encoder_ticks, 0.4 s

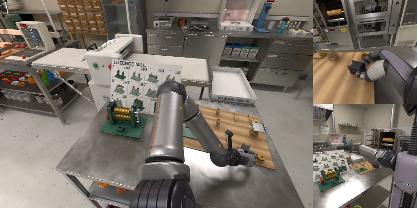R joints 147 73 -101 121 22 41 118, -244 -503 37, -28 -77 -58, -94 35 0, 23, tips 13 22 104, 19 57 105, 5 57 104, -8 34 55. Torso joints 720. Base. Head -78 40. Camera 67 -86 603, 16 -75 -64, -98 -21 0
3721,2873,903,3421,2293,2512,3386,23,13,22,104,19,57,105,5,57,104,-8,34,55,720,0,0,2048,1162,2504

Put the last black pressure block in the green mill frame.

3718,2845,885,3442,2264,2501,3405,6,17,58,87,17,36,98,4,38,96,-8,34,50,721,0,0,2048,1162,2504
